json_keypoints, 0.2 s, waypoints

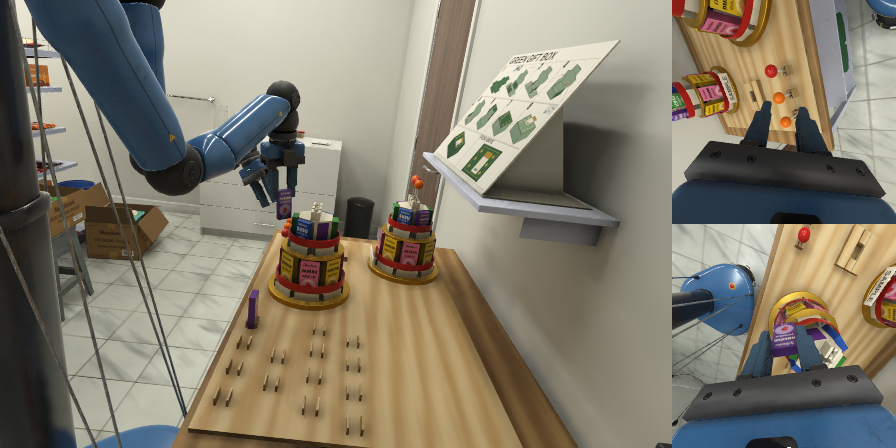R 405 166 248, 7 8 -99, 93 35 9, 35. L 384 408 152, 46 -35 -81, -59 56 -58, 36. Base. Camera 339 -821 523, 20 92 -33, 98 -17 11
{"right": {"points": [397.2, 156.7, 367.4, 379.7, 156.3, 245.6, 431.0, 175.6, 250.6]}, "left": {"points": [328.4, 449.9, 249.5, 367.4, 423.4, 135.6, 400.5, 392.3, 167.9]}, "base": [0.0, 0.0, 0.000]}

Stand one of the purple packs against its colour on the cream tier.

{"right": {"points": [464.5, 172.5, 362.3, 440.5, 164.5, 242.0, 490.4, 181.3, 242.5]}, "left": {"points": [329.6, 449.5, 249.4, 368.3, 423.4, 135.4, 401.4, 392.0, 167.4]}, "base": [0.3, 0.2, 0.001]}
